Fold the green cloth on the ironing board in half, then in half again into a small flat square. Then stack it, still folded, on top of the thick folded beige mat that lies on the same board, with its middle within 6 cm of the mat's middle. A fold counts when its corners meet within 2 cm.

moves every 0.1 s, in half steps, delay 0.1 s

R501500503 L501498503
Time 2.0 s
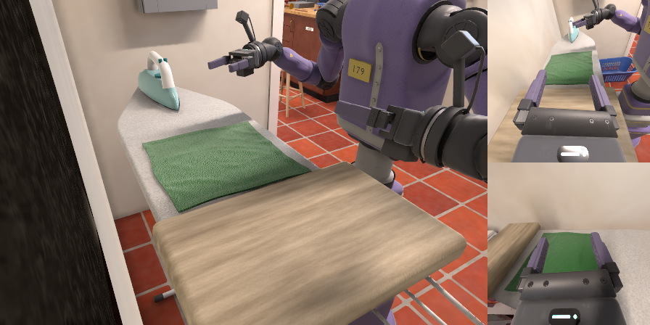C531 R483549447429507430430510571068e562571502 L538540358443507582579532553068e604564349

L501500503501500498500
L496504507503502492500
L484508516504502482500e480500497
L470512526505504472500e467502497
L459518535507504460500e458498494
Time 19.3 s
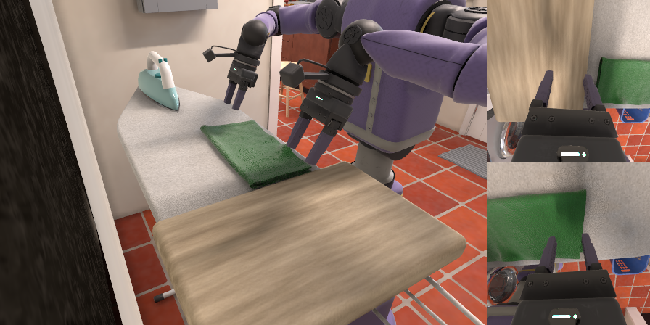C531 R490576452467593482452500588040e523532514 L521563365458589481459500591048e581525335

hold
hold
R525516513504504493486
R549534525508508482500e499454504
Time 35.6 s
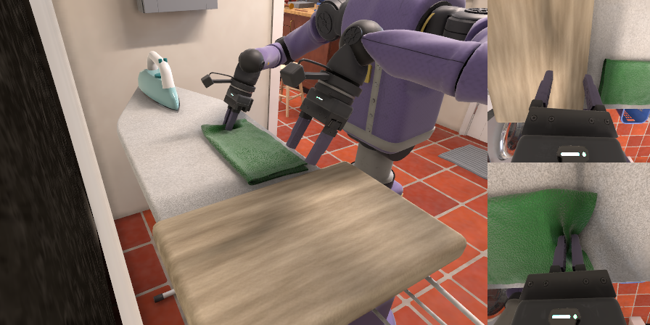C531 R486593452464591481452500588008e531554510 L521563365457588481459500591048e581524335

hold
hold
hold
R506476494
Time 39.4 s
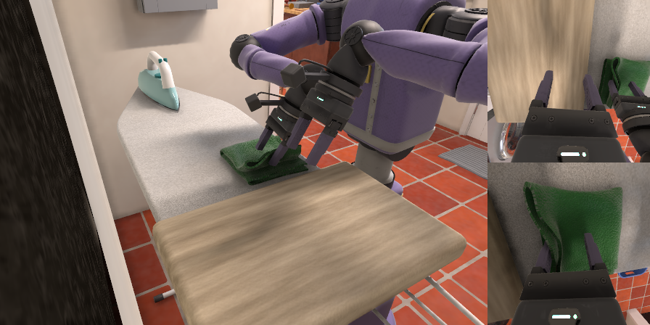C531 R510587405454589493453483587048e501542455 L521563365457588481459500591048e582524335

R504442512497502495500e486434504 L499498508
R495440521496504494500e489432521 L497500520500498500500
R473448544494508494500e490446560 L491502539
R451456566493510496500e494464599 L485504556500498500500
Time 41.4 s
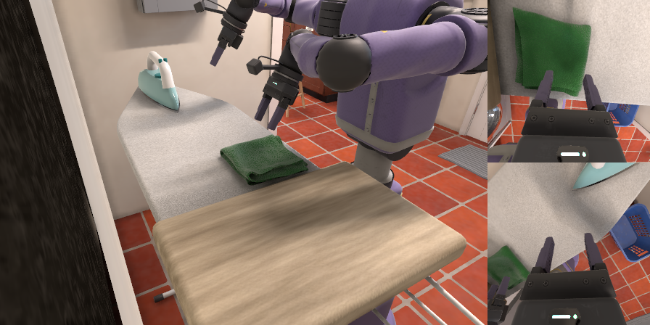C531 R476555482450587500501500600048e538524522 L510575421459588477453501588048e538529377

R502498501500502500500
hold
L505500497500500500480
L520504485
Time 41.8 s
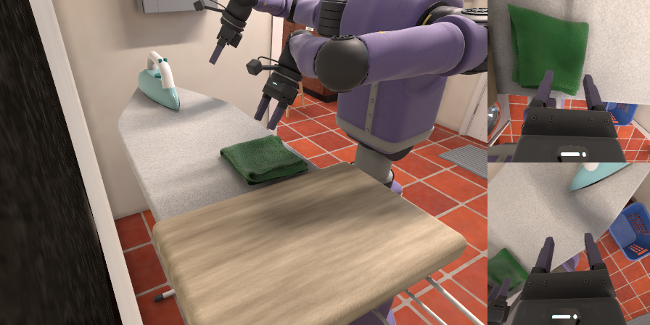C531 R476554484450587501503500600048e539524522 L510576422459588478453500588048e538529378

L536510468
L550518451501500498500
L560524442
L557532443
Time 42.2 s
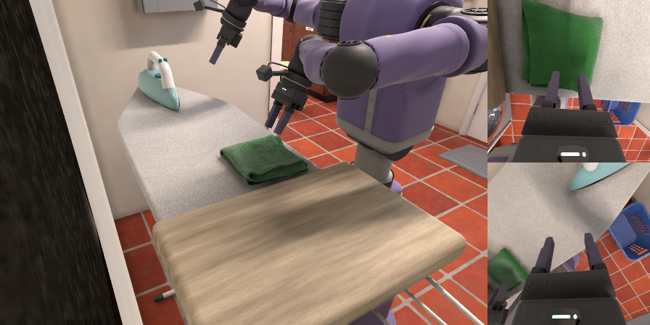C531 R476554484450587501503500600048e539524522 L516578416459589478453500588028e540531371

L546538452501500498500
L530538468
L516534482
L507530492
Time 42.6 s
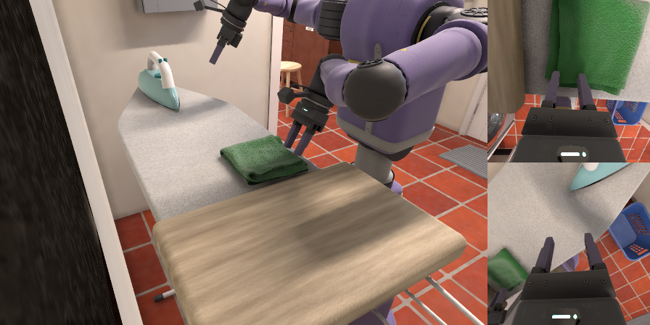C531 R476554484450587501503500600048e539524522 L525586406459589479453499588028e546535361

L503528497
L503516499
hold
L503502499
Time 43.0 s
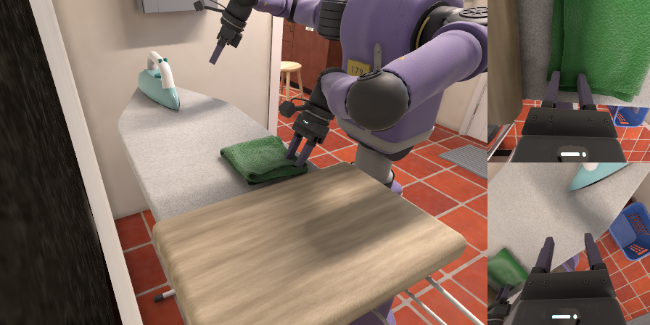C531 R476554484450587501503500600048e539524522 L526591405460589479453500588028e547538361

hold
L503502499500500500490
L503500499500500500490
L503500499500498500490
L503502499500498500490
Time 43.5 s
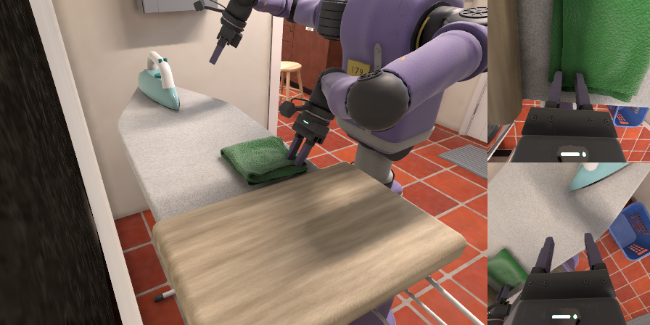C531 R476554484450587501503500600048e539524522 L526591405460589479453500588019e547538361

L503502499500500500491
L503500497500500500494
L503500497498500499494
hold
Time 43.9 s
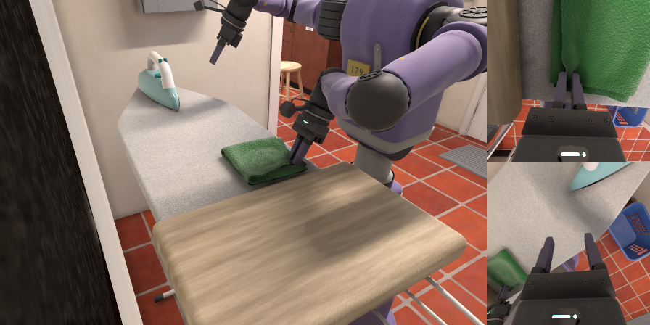C531 R476554484450587501503500600048e539524522 L526591405460589479452500588007e547538361

L503502499
hold
hold
L501480504501500498500
L498458512503500497500
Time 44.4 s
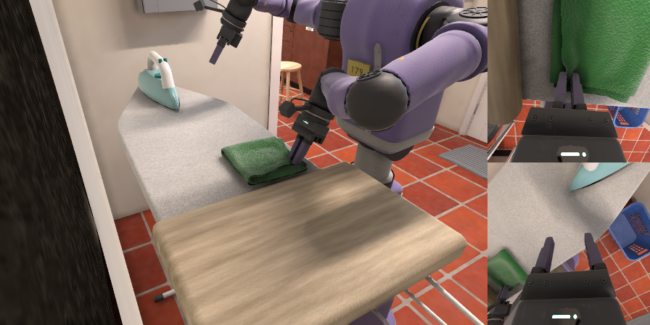C531 R476554484450587501503500600048e539524522 L526591405460589478452500588007e547538361

L494452525e482472521
L492456531e478472527
L501486517
L511520497
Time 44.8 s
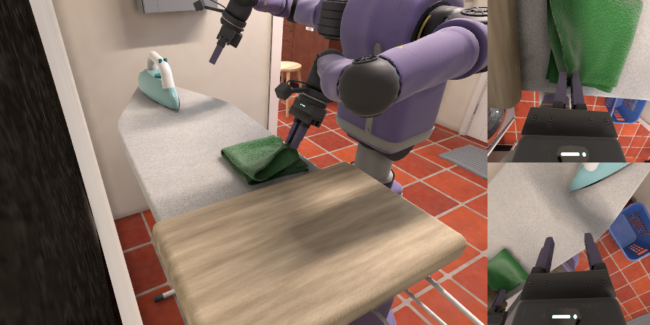C531 R476554484450587501503500600048e539524522 L524582410461590479452500588007e544533365

R503498497 L517534487499500502500
L516534484
L510520491499500502500
hold
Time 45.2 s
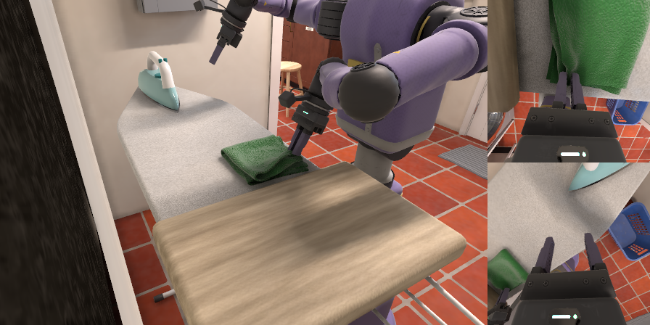C531 R476554483450587501503500600048e539524522 L526588408461589479452500588007e545537364

L504500499
hold
hold
L503498499500500500540
L503498499500500500540
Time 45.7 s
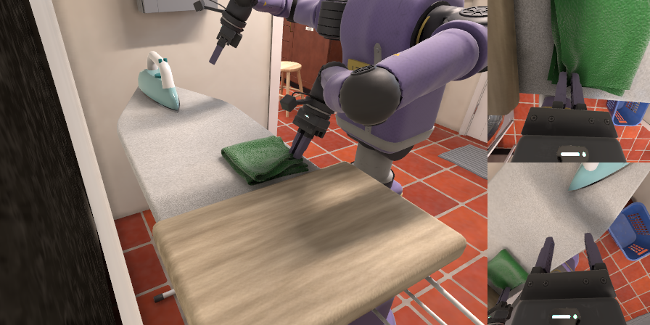C531 R476555484450587501503500600048e539524522 L527589408460589479452500588007e545537363

L503500499500500500540
L503500499500500500534
hold
hold
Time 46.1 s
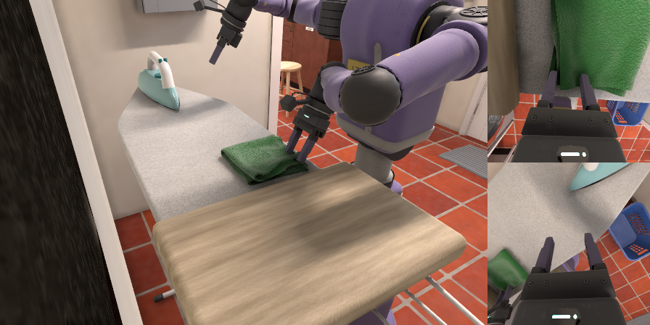C531 R476554484450587501503500600048e539524522 L527589408460589479452500588043e545537363

hold
hold
L504494501
L506474502
L501454504501500498500e490460505
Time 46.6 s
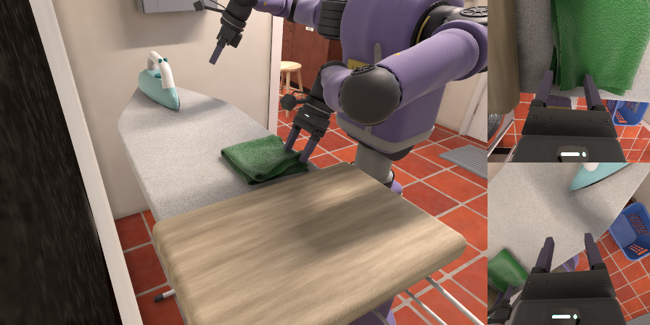C531 R476554484450587501503500600048e539524522 L527588408460589478452500588048e545537363

L484452516e482446515
L465458528e480460529
L444468540499500502500
L432478545498500506500
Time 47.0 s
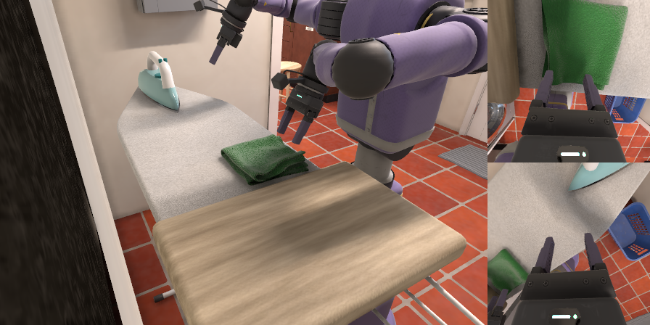C531 R476555484450587501503500600048e539524522 L521579413461590478452500588048e542528367

L440484541
L457488528
L478494514
L497498503
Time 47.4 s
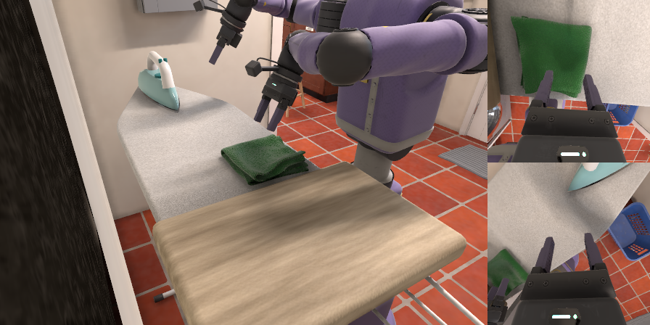C531 R476555484450587501503500600048e539524522 L509576421460589477452501588048e538527376

hold
L503498499499500502500
hold
L506502500
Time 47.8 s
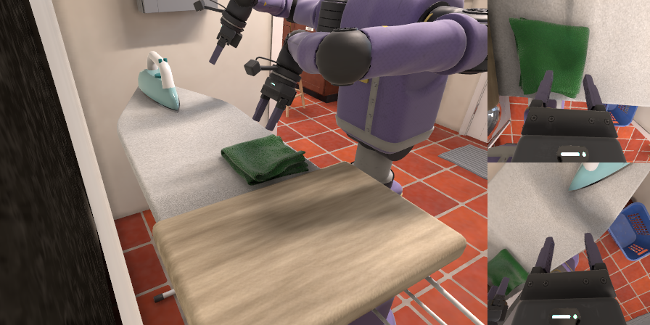C531 R476554484450587501503500600048e539524522 L509576421459588478452500588048e538527377

L519512500
L532522500
L541534497
L544542494
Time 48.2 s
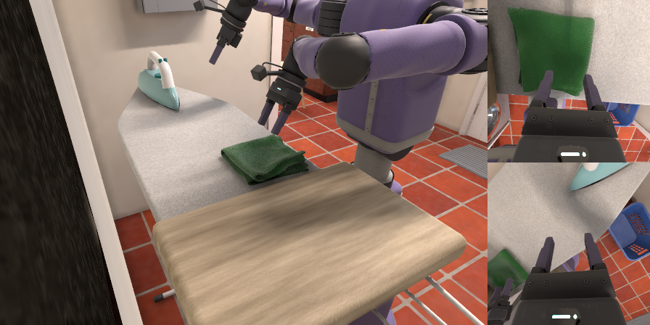C531 R476554484450587501503500600048e539524522 L513579421459588477452500588048e538528377

L541542491
L534538488
L524530485
L519522481
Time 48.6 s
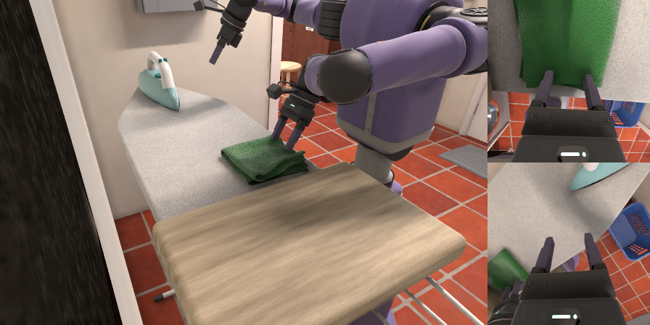C531 R476554484450587501503500600048e539524522 L521588419459588477452500588048e539534375

L519512475
L518502470
L519500468
L520500467
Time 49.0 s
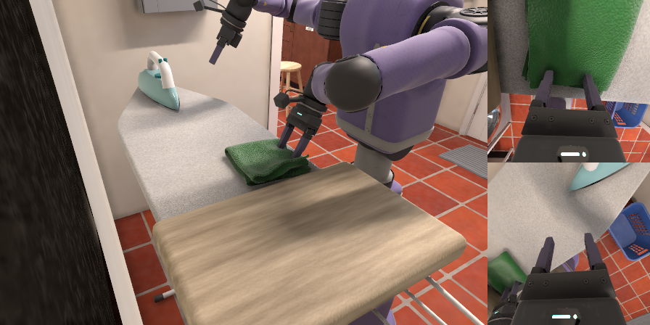C531 R476555484450587501503500600048e539524522 L524591414459588478452500588048e541535371

L520500467e511488472
L518498470
L513486479
L503472491
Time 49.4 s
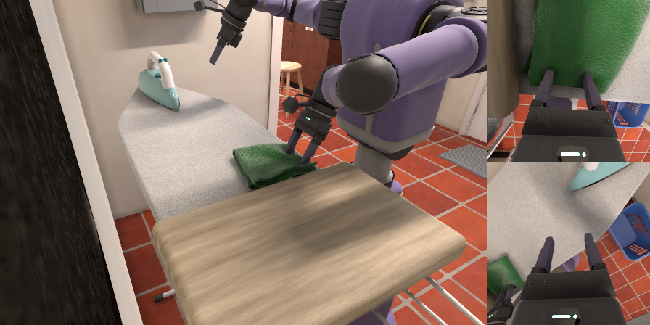C531 R476555484450587501503500600048e539524522 L528590407459588478452500588048e544533365

L487458506
L472452520
L455454533
L444462542
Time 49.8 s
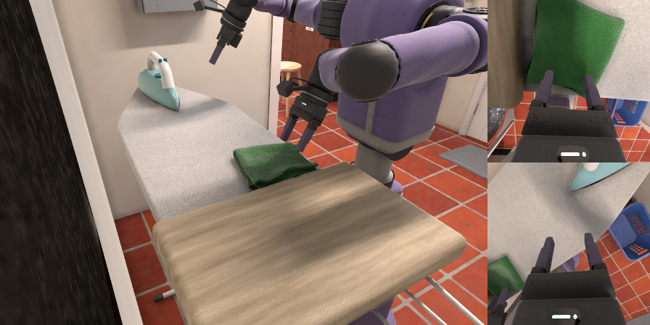C531 R476554484450587501503500600048e539524522 L523581409459588477452500588048e543529365

L441472544
L447482539
L463490528
L482496517
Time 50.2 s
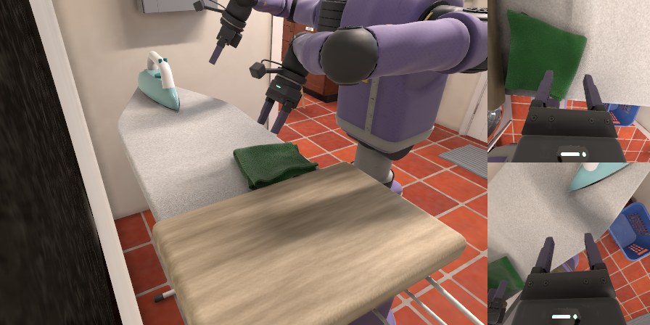C531 R476555484450587501503500600048e539524522 L512576418460589477452501588048e539526374

L493498508
hold
hold
L503502497501502503500
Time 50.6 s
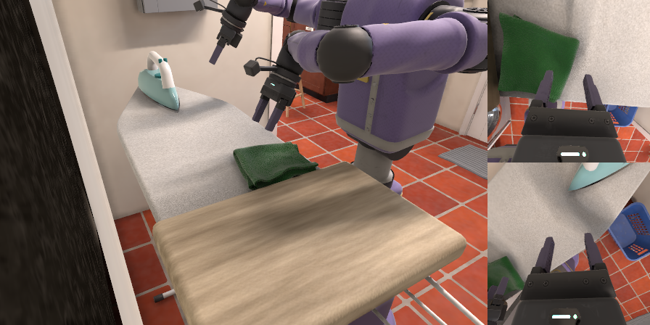C531 R476554484450587501503500600048e539524522 L509576420459588477452500588048e538525376

L506516487499510502500
L510532478499520504500
L510542472499524504500
L511544472499524504500
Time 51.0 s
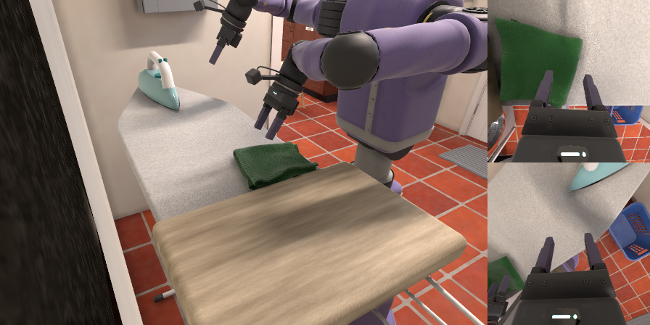C531 R476555484450587501503500600048e539524522 L509580418456588480459500591048e539527373

L508538482499516502500
L505530491499508502500e504510495
L505526497500504500500
L505522497
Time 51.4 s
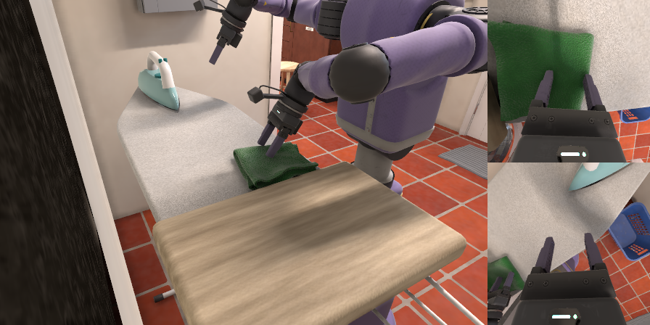C531 R476554483450587501503500600048e539524522 L510588414452587486471500596048e542530368

L503514497
hold
hold
hold
L504502495500500500490
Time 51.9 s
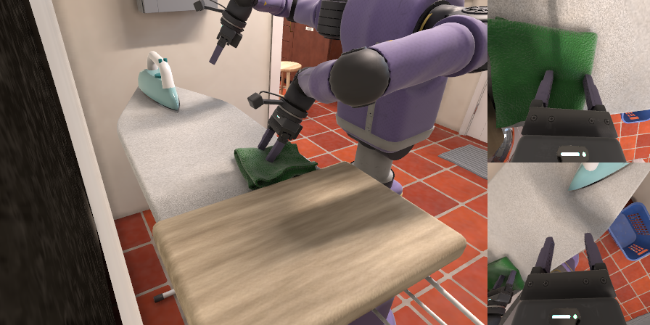C531 R476554484450587501503500600048e539524522 L510591414452587486472500596048e542532368

L504502493500500500490
L505500491500500500490
L506500489500500500490
L505502491500498500490
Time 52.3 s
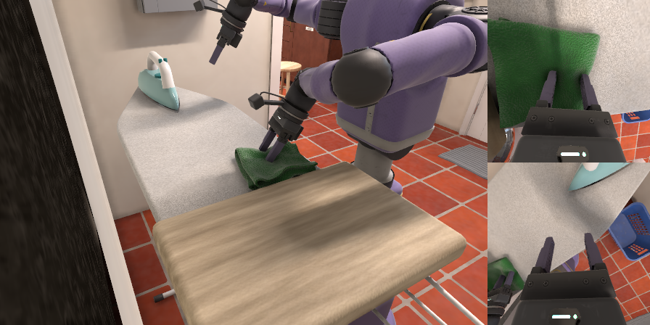C531 R476554484450587501503500600048e539524522 L511591413452587486472500596038e542532367

L504502493500498500490
L504500493500500500490
L504500493500500500490
L504502495500500500490
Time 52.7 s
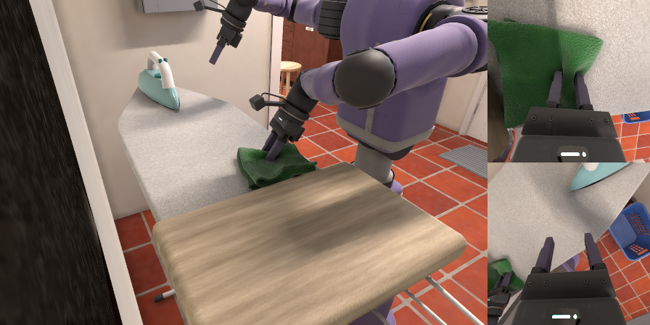C531 R476554484450587501503500600048e539524522 L511591411452586486472500596021e543532366

L503502497500500500491
L503502497500500500492
L503502497500500500493
L503498499501500498493
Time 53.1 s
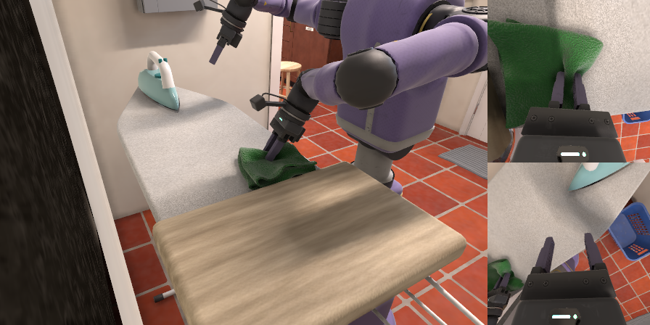C531 R476554484450587501503500600048e539524522 L511591411451586486472500596014e543532365

L503474499501500498493
L500446500501498498500
L500424500
L500410500501498498500e501442496
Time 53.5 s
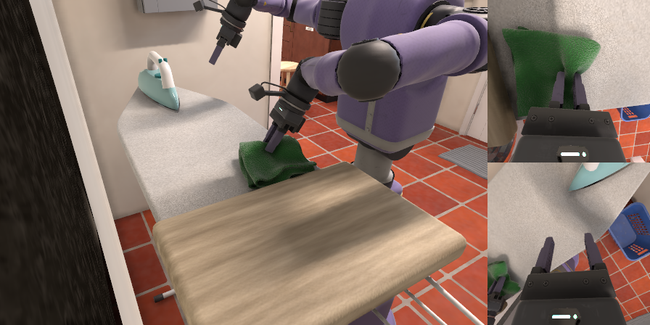C531 R476555483450587501503500600048e539524522 L511583410453587486471500596014e543528364

L499404497e503436497
L499404491499498497500
L503410472499496497500
L506418451501496498500
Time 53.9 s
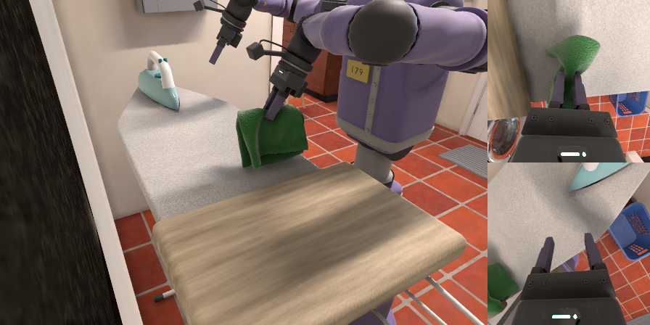C531 R476554484450587501503500600048e539524522 L510563409455588486470500595014e545515363

L507432429500494500500
L508448412499492502500
L514458403499490502500
L517464400497490501500
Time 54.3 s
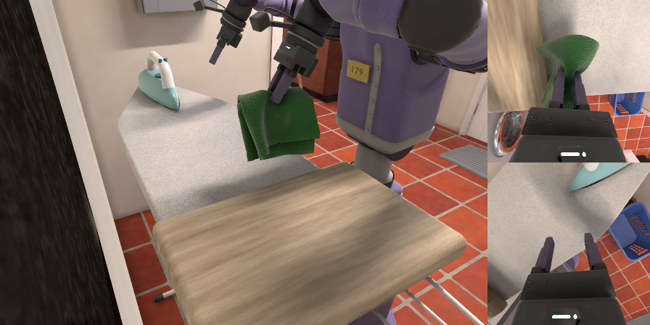C531 R476554483450587501503500600048e539524522 L512550393455588484466499594014e555509351

L521474399497492501500
L527484400497492501500
L534494400497492501500
L536500398e589518467
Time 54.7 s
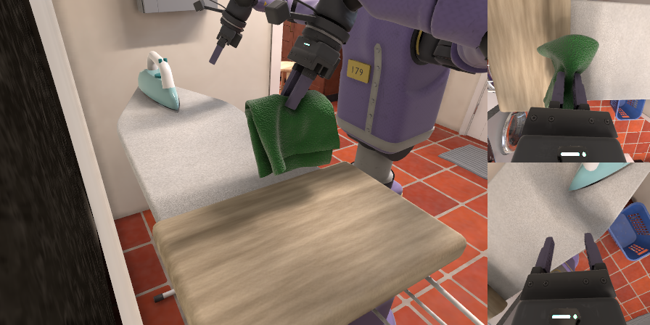C531 R476554484450587501503500600048e539524522 L516545371455587481461500592013e572510340

L538502399500494500500e588516477
L538502399500492500500
L538504399497492501500
L538504399497492501500
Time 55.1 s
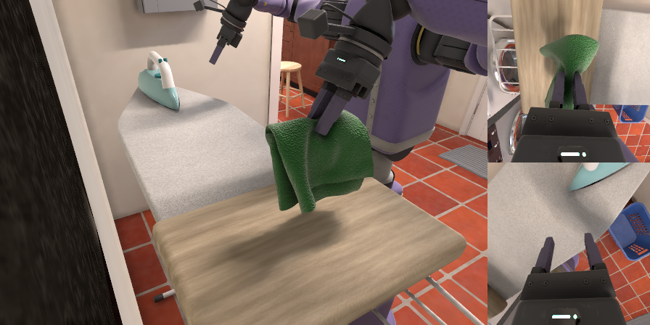C531 R476554484450587501503500600048e539524522 L524546350455587480457499590013e592515334

L539504401
L538504405498494499500
L530502424
L522500446497496501500
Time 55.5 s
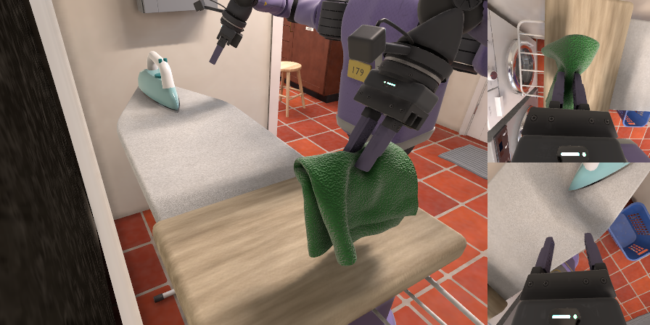C531 R476554483450587501503500600048e539524522 L532547329456587478454500589013e606519334

L514500471
L507500492500498500500
L503498499
L502498501500498500500
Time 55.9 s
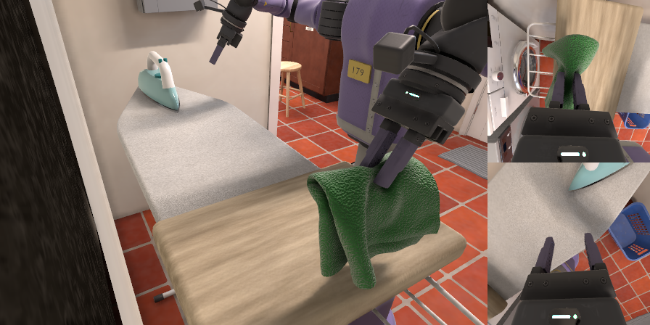C531 R476554483450587501503500600048e539524522 L534547324456587477453500588013e609520335

hold
hold
hold
hold
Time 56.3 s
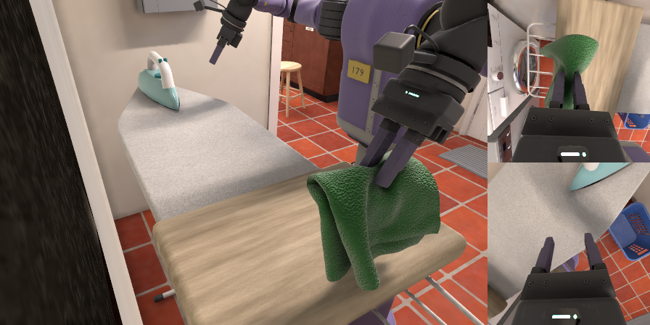C531 R476554483450587501503500600048e539524522 L534547324456587476453500588013e609520335

hold
hold
hold
hold
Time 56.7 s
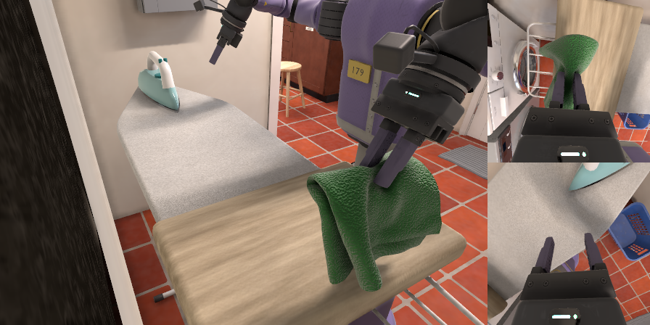C531 R476554483450587501503500600048e539524522 L534547324456587476453500588013e609520335

hold
hold
hold
hold
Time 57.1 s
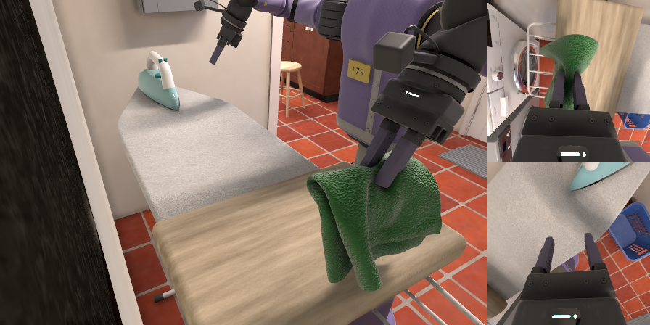C531 R476554483450587501503500600048e539524522 L534547324456587476453500588013e609520335

hold
hold
L495524515
L486550529
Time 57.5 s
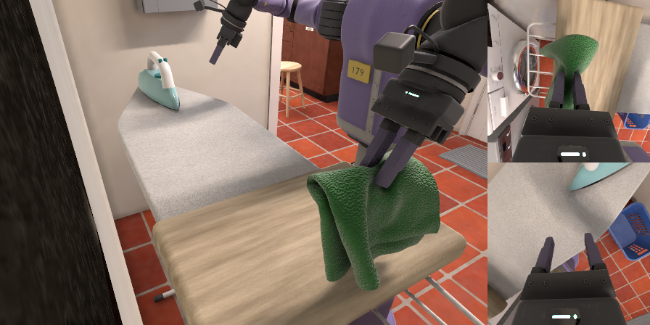C531 R476554483450587501503500600048e539524522 L533547324456587476453500588013e609520335

L480564542
L477566549
L475564555
L472560558e456508494
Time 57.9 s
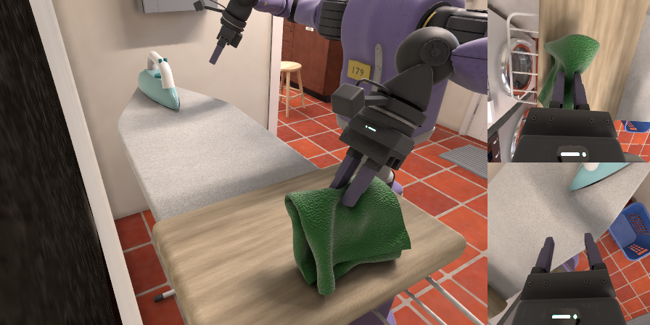C531 R476554483450587501503500600048e539524522 L528562333456587476452500588013e605523334

L473554556e446506497
L474546552
L478538547
L482530542
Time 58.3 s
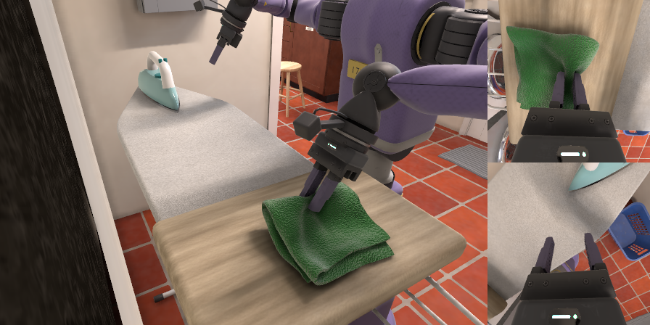C531 R476554483450587501503500600048e539524522 L522574345456587476452500588013e595525333

L483526539
L486524535
L493514521
hold
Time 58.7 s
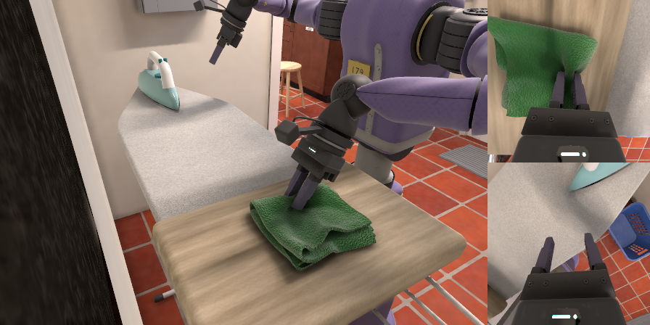C531 R476554484450587501503500600048e539524522 L518579353456587476452500588013e585528334

hold
hold
L502500501500500500500
hold
hold
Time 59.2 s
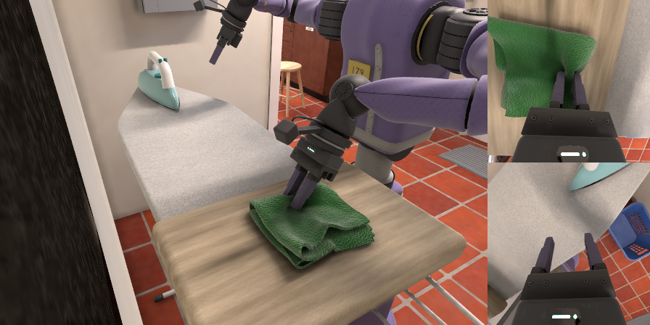C531 R476554483450587501503500600048e539524522 L517579353456586476452501588013e584528334

hold
L503500499500500500537
hold
hold
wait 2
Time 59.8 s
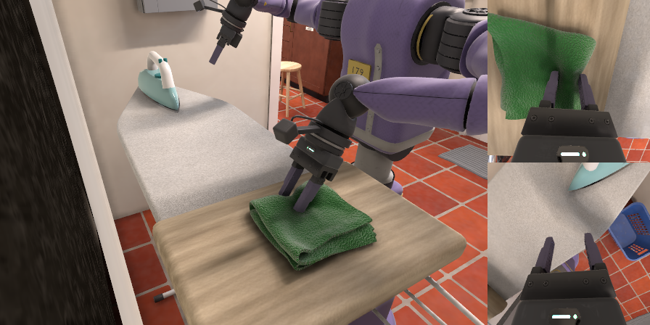C531 R476555484450587501503500600048e539524522 L517579354456586475453501588039e584528334

hold
R504498499 L504498499
hold
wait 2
L504492499502500501500
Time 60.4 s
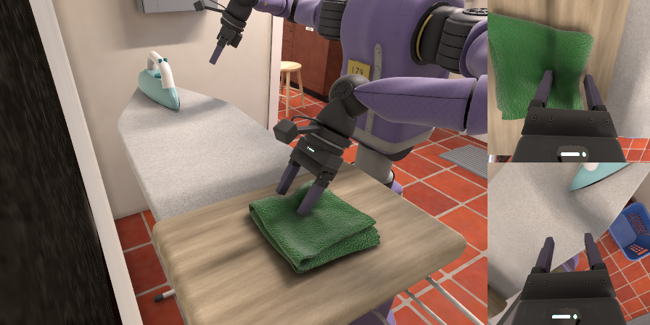C531 R476555484450587501503500600048e539524522 L517579354456586475453501588050e584528334

L509472503503500499500
L518456504
L525448500501500496500
L537446491504500495500
